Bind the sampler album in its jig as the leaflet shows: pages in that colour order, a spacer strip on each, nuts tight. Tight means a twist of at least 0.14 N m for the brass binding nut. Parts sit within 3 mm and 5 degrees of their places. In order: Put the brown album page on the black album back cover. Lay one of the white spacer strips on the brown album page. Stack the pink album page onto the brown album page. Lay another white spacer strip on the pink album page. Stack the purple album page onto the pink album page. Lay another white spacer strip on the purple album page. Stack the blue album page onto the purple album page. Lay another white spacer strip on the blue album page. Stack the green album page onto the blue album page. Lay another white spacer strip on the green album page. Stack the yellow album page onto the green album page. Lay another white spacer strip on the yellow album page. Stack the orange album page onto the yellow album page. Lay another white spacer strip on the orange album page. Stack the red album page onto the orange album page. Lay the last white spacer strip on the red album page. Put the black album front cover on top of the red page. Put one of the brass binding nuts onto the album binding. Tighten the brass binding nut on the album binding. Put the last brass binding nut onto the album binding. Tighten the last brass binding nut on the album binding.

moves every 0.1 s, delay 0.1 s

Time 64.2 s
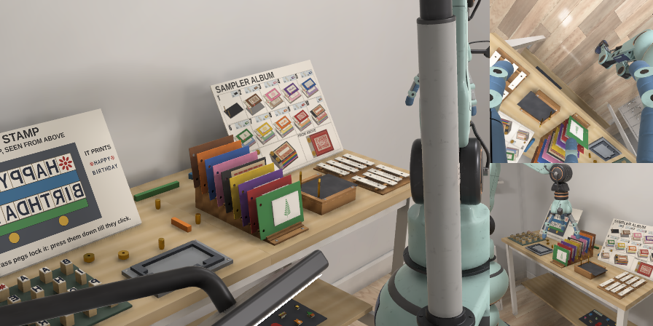C522 R613621655500600500451500413142t500418647i571541647m429541647e583532577

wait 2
B500497500
B500494499
B500491499
B499489499
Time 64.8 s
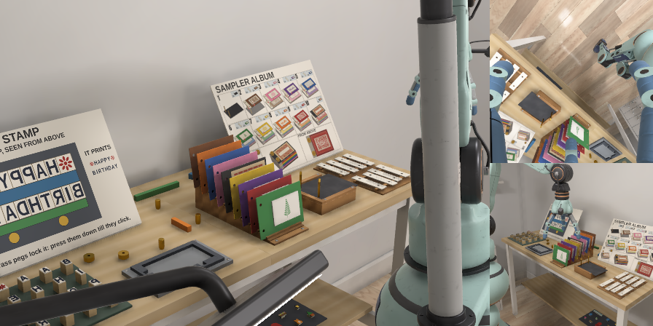C522 R614621657500600500451500413142t500418647i571541647m429541647e584532579

B499486499
B499484498
B499481498
B499479498
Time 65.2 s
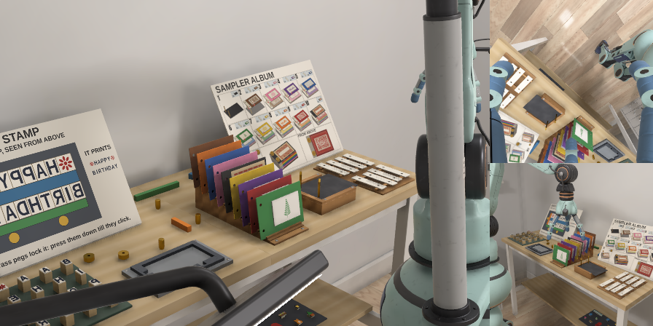C522 R618621662500600500450500413142t500418647i571541647m429541647e588532585

B500477498
B499474497
B499472497
B499470497
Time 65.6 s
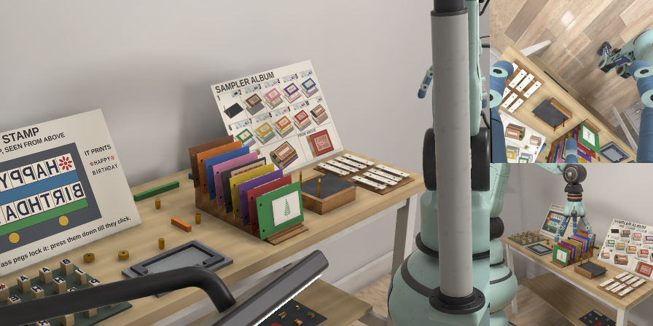C522 R625622672500600500449500414142t500418647i571541647m429541647e594532595

B499468497
B498467497
B498466497
B499464496
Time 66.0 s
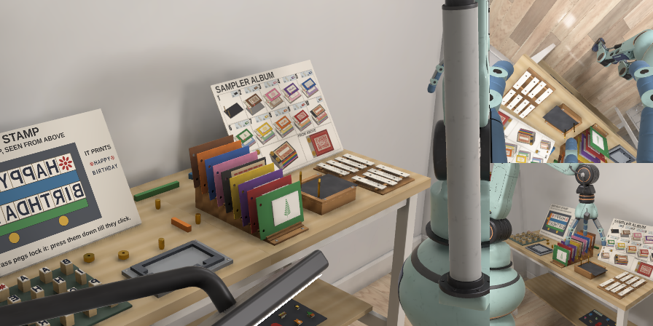C522 R634621684500600500449500414142t500418647i571541647m429541647e602532607

B499463496
B498462496
B498462496
B499462496
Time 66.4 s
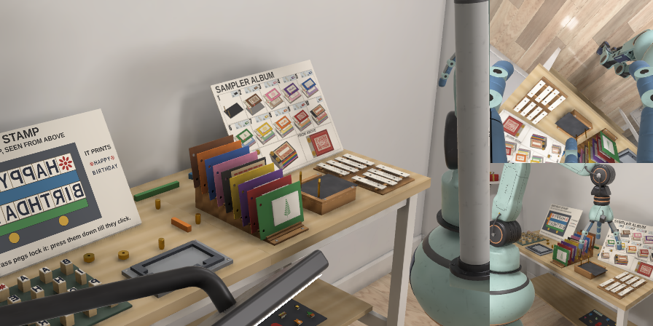C522 R644622697500600500448500415142t500418647i571541647m429541647e612532621

B499461496
B498461496
B498460496
B498461496
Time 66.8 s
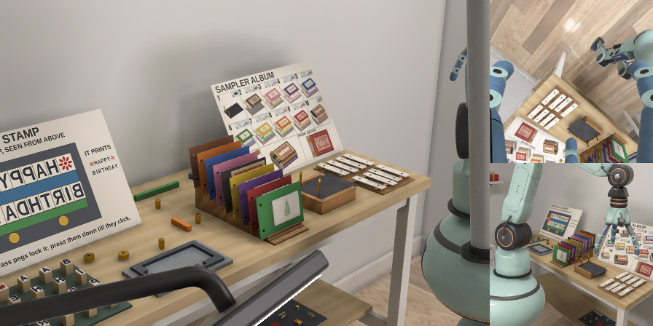C522 R655621711500600500446500416142t500418647i571541647m429541647e622532635

B499462496
B499463497
B498464497
B498465496
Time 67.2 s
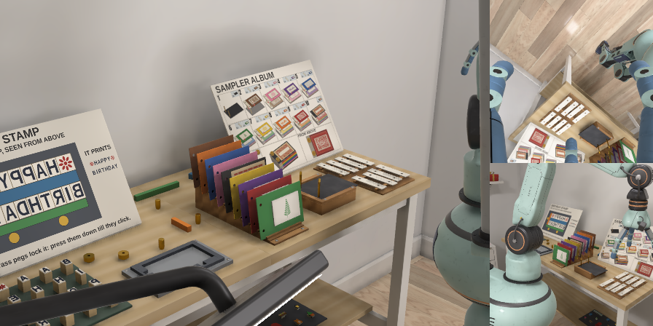C522 R667622726500600500445500416142t500418647i571541647m429541647e631532649

B499465496
B499467497
B499468497
B499471497
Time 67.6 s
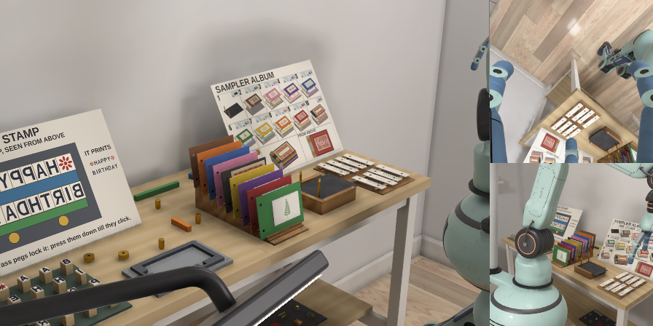C522 R675622737500600500445500417142t500418647i571541647m429541647e640532661

B499473497
B499475497
B499476498
B499478498
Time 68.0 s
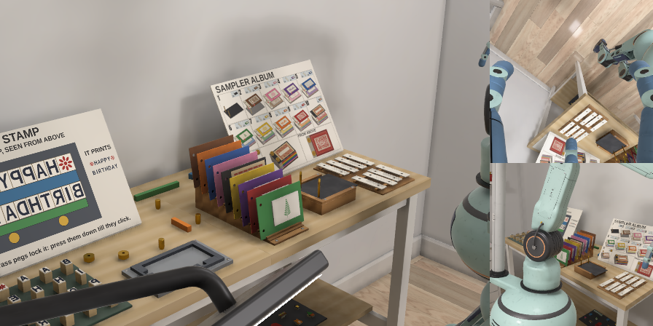C522 R684622746500600500444500417142t500418647i571541647m429541647e647532671

B499482498
B499484498
B499486499
B500489499
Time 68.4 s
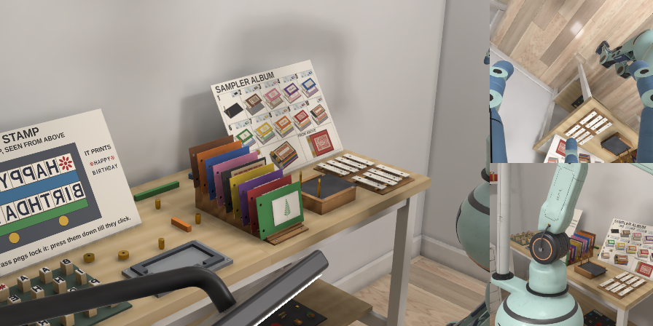C522 R688621751500600500444500417142t500418647i571541647m429541647e652532676

B500492499
B500495499
B500497500
hold
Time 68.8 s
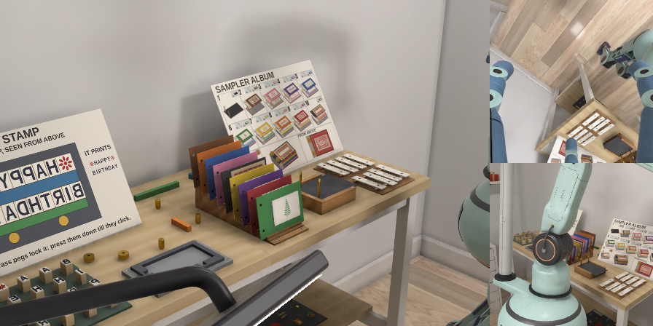C522 R689622753500600500443500418142t500418647i571541647m429541647e653532679

hold
hold
R483502496497504499500t500507500i494497500m506497500
R466505493494508499500t500512500i490494500m510494500
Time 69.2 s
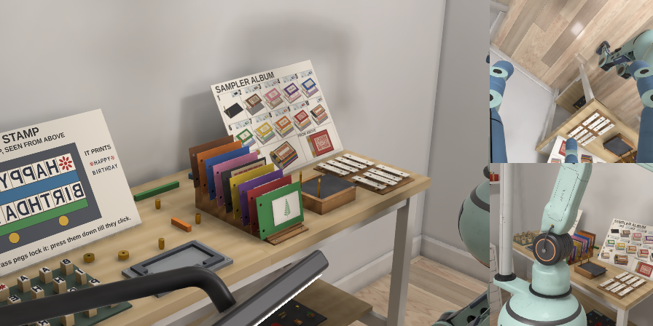C522 R687622752500600498441498419142t500420647i569540647m431540647e652532678

R455507492492511498500t500511500i490494500m510494500
R450508491490512498500t500509499i491495499m509495499
R449508490490512499500t500506500i491495500m509495500
R449508490490513499500t500505500i490495500m510495500
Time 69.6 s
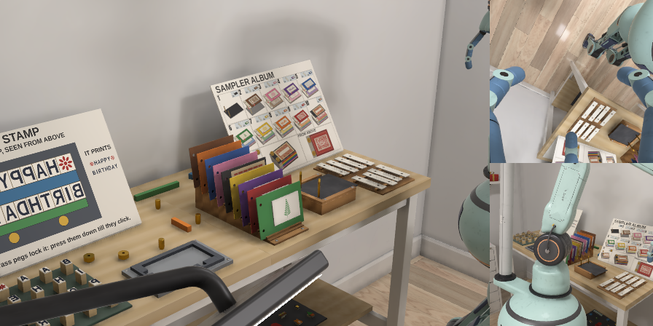C522 R663626748502598482426490433112t500434647i555532647m445532647e648532678

R449508490490513499500t500505500i490494500m510494500
R449508490490513499500t500507500i490494500m510494500
R448509490490513499500t500508500i490494500m510494500
R448509490490513499500t500508500i490494500m510494500
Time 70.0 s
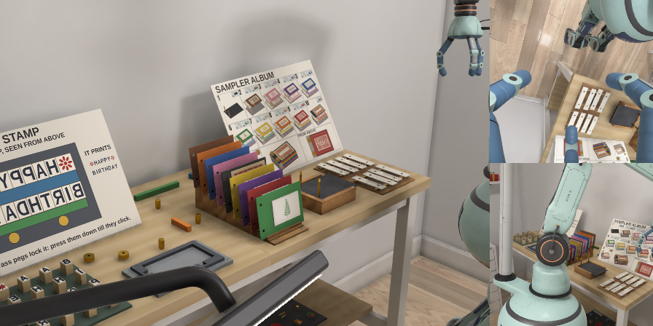C522 R643629743501595469416484449091t500442647i544525647m456525647e643534682

R449508491490513499500t500508500i490494500m510494500
R449508491490513499500t500509500i490494500m510494500
R449508490490513500500t500509500i489494500m511494500
R449508490490513500500t500511500i489494500m511494500
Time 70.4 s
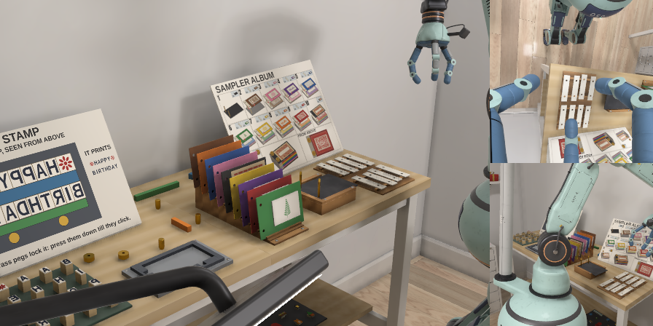C522 R620632738497590456407481469065t500453647i532518647m468518647e637537689

R449509490490513499500t500512500i489494500m511494500
R449509490489513499500t500512500i489494500m511494500
R449508491490513500500t500513500i490494500m510494500
R449508491490513500500t500513500i495497500m505497500
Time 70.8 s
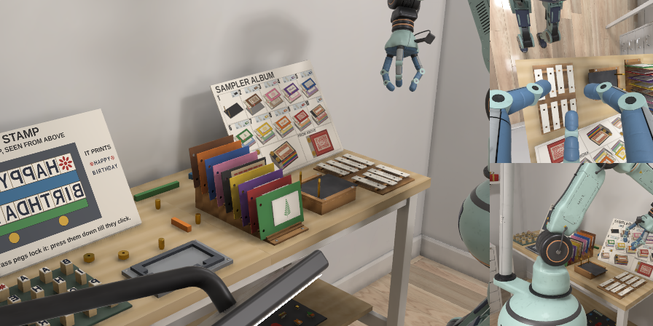C522 R597636734490582444402481490036t500468647i519511647m481511647e630543696

R449509490490513499500t500513500i496497500m504497500
R449509490490513499500t500503499i495497498m505497498
R449508491490514499500t500510495i483490491m517490491
R449508491490514499500t500505499i495497498m505497498
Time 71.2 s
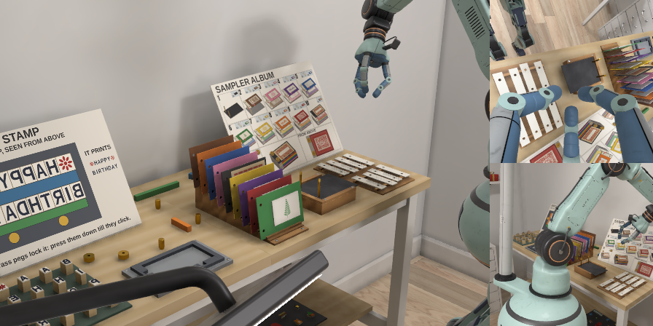C522 R574639729481574435402485512015t500479645i511506645m489506645e621550702

R449509490490513500500t500513495i488493493m512493493
R448509490490514500500t500517492i483491488m517491488
R449509490490514499500t500497503i508505504m492505504
R449509490491513499500
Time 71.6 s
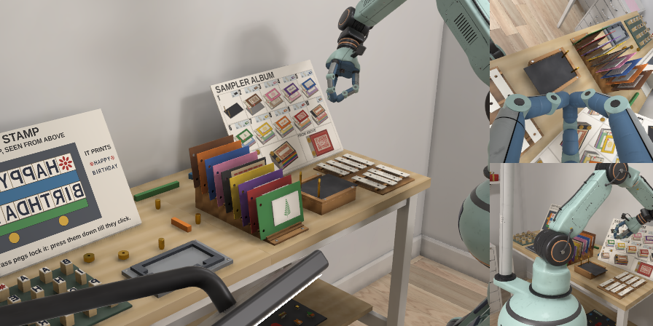C522 R552643724470564430406491532000t500489642i506502642m494502642e612558705

R449510489491513499500t500493504
R450511488491513500500
R450512487491512500500
R450512487492512499500
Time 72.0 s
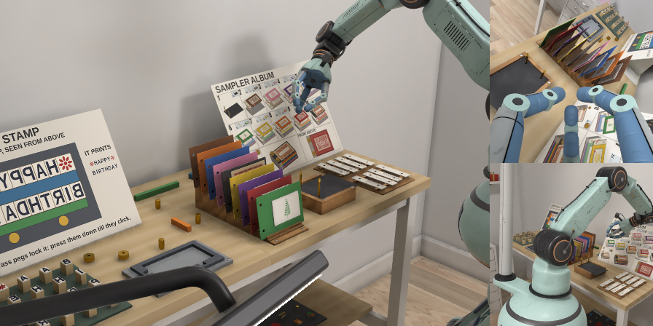C522 R529647718459556428413499549018t500483646i515508646m485508646e603566706

R450512487492512499500
R451511487492512500500
R450512487492512500500
R451512487492512499500
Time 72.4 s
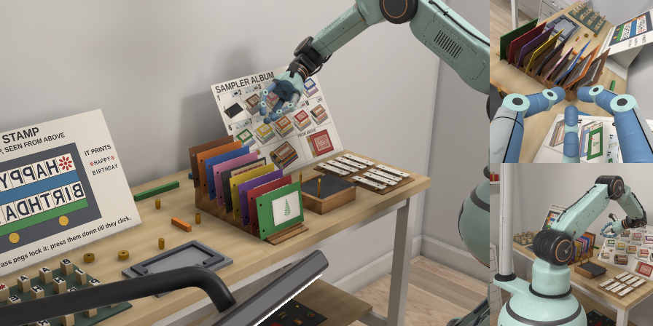C522 R507652711449548429422509562018t500483646i515508647m485508647e593576705

R456511488492511499500
R462508490493510500500
R474506494496508501500
R486504498498505501500
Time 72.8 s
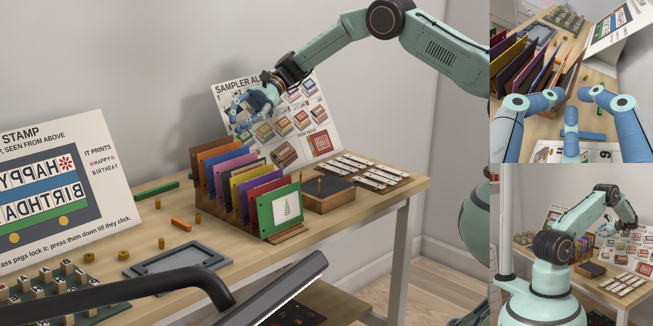C522 R490656706440542432431517571018t500483646i515508647m485508647e586583703

R494501500
R498500501500501500500
hold
hold
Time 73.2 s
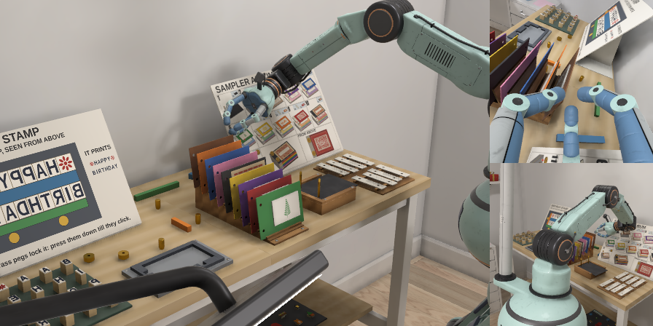C522 R489656706439542432432517571018t500483646i515508647m485508647e586584703

R498509497
R496518493
R496518492
R497513494500500499500
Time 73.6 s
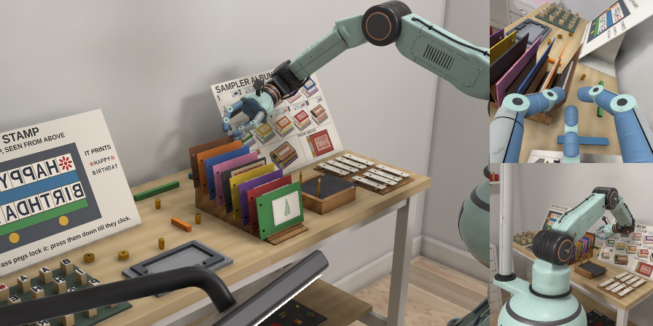C522 R488662704439542432432517571018t500483646i515508647m485508647e584587703

R499507497
R500502499
hold
Rt500505500i496498500m504498500
hold
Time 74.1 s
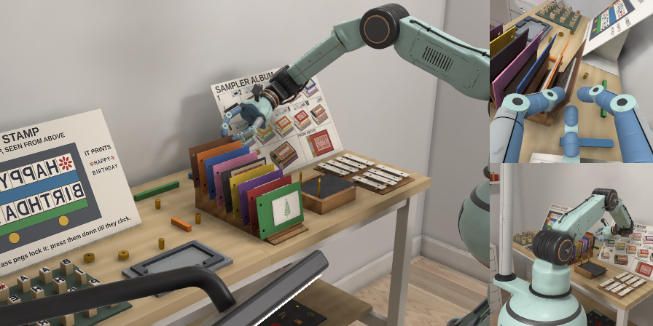C522 R488664703440542432432518571018t500483646i515508647m485508647e584588703

Rt500505500i495497500m505497500
Rt500501500i495497500m505497500
Rt500499500i495497500m505497500
Ri495497500m505497500
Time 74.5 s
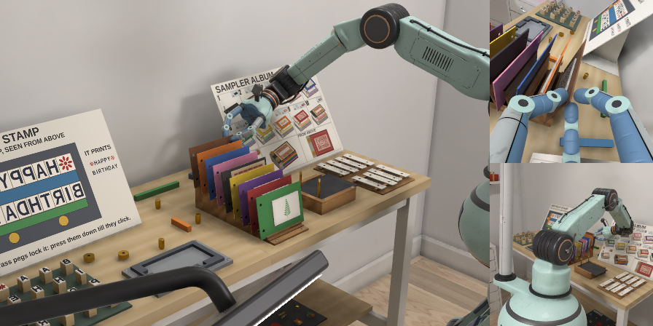C522 R488664703440542432432518571006t500486647i508505647m492505647e584588703

Ri495497500m505497500
Rt500509496i491495494m509495494
Rt500520490i479488483m521488483
Rt500528483i469483471m531483471
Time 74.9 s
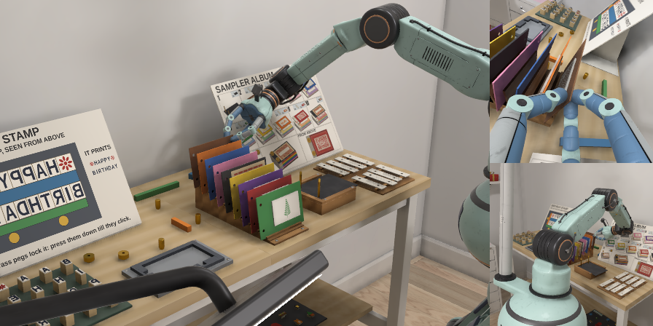C522 R488664703440542432432518571000t500488646i506502647m494502647e584588703

Rt500528481i467483468m533483468
Ri468483469m532483469
hold
R499500501
hold
R502495504
R506487509
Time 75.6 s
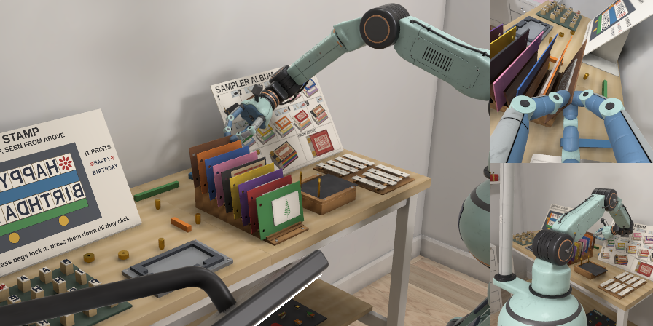C522 R489662704440542432432518571000t500490645i505502645m495502646e584587703

R514480518t500526482
R524478527
R531481533
R535489536
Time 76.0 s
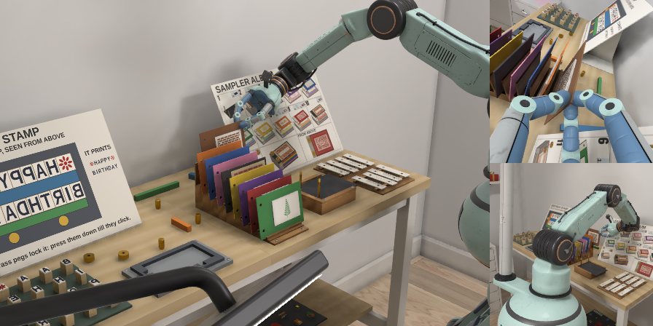C522 R498654714439542433433517572000t500490645i505502645m495502646e590581707

R537496536
R538499536
R538501530497500497500
R535504519492500492500
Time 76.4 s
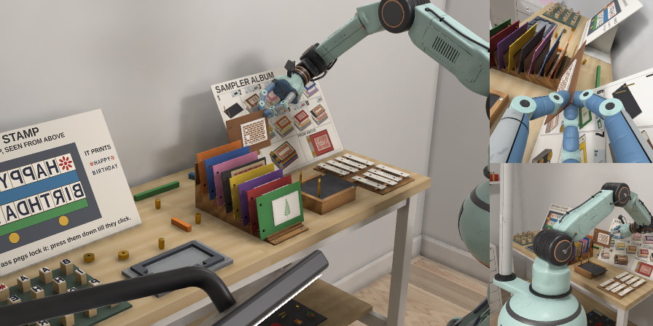C522 R516653730440542431433522571000t500490645i505502645m495502646e599580714

R531506509489500488500
R524507500488500486500
R520507495487501486500
R518507493487501486500
